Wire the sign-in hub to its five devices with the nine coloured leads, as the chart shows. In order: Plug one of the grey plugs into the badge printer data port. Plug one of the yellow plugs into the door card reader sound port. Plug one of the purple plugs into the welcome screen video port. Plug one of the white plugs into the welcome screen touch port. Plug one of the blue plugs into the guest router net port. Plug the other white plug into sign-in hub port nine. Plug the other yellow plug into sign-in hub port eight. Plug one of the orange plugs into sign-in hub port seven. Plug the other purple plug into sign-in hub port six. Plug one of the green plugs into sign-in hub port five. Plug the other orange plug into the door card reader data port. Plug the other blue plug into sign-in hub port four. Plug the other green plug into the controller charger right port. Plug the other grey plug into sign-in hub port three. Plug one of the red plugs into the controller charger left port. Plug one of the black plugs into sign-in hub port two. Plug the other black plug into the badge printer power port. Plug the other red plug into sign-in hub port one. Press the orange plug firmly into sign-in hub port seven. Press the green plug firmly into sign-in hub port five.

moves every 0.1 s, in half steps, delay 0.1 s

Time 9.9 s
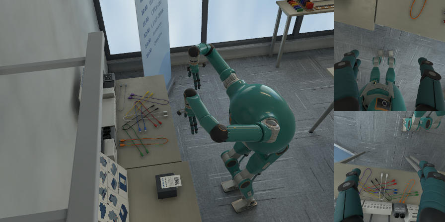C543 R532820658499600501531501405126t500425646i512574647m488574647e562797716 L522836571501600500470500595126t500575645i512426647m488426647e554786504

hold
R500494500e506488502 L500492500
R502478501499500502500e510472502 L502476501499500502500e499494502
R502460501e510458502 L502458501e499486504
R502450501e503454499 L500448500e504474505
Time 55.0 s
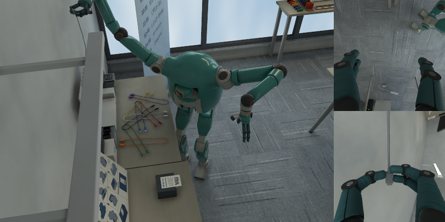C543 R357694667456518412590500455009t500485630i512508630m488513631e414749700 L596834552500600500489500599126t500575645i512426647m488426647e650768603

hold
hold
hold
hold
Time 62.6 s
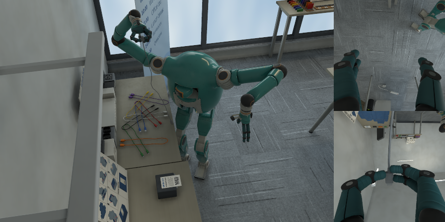C543 R461719622528518406596500529009t500485630i512508630m488514631e406764708 L596834552500600500489500599126t500575645i512426647m488426647e650768603

R545560478500480500500
R529556483498482499500
R517550490498484499500e461552437
R509544494500486500500e468550437
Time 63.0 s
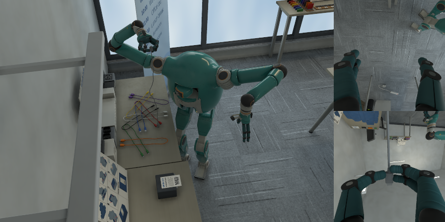C543 R470731617541517410591500542009t500485630i512508630m488514631e400770700 L596834552500600500489500599126t500575645i512426647m488426647e650768603

R506536495502488501500e477542445
R517526475503488499500e491514482
R530518453502486501500
R529512455502488501500e520456541
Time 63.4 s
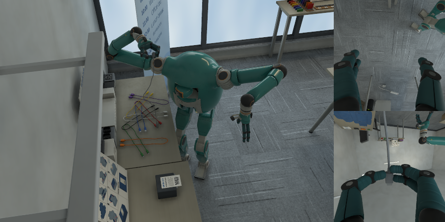C543 R474739613550518415586500551009t500485630i512508630m488514631e395778690 L596834552500600500489500599126t500575645i512426647m488426647e650768603

R517506468499492497500e518468534
R510504475e504486498
R510504475498496499500e492500463
R515504474500494500500e489504446
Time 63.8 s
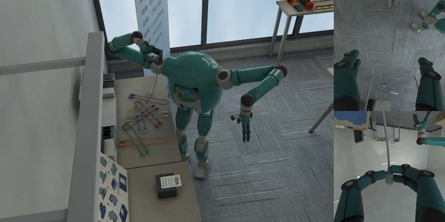C543 R478740606554517418583500555009t500485630i512508630m488514631e398771695 L596833552500600499489501599126t500575645i512426647m488426647e650768603

R515506474500496500500
R515504474500496500500
R515508474500496500500
R520536460500496500500
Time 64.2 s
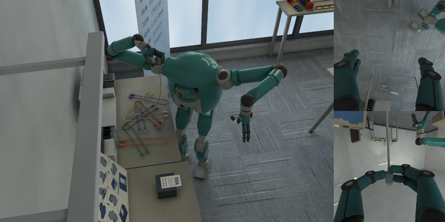C543 R482741600558518420581500558009t500485630i512508630m488514631e396772683 L596834552500600500489500599126t500575645i512426647m488426647e650768603

R528572442498494499500
R527592429498494499500
R523594428500496500500
R516594428505498503500
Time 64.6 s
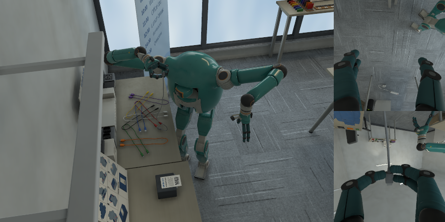C543 R487757587561517422579500562009t500485630i512508630m488514631e394777672 L596834552500600500489500599126t500575645i512426647m488426647e650768603

R510592426509500508500e504536435
R501592425515502513500
R494592425520506516500
R484592428524512519500
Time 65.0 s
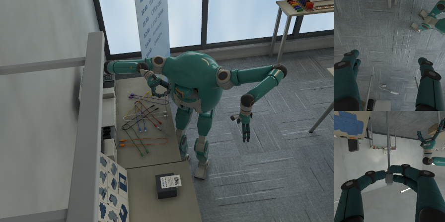C543 R489778571559528424579500562009t500485630i512508630m488514631e395786657 L596834552500600500489500599126t500575645i512426647m488426647e650768603

R476590432526520518500
R469588439531536519500
R463584445532552517500
R457578453531562514500
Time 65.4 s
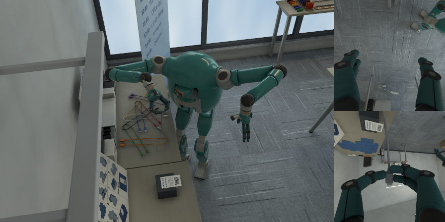C543 R483798556538551423590499544009t500485630i512508630m488514631e399789644 L596833552500600500489500599126t500575645i512426647m488426647e650768603

R453572462532564510500
R451568473533566506500
R450566480530564502500
R450566485530564499500e539500454
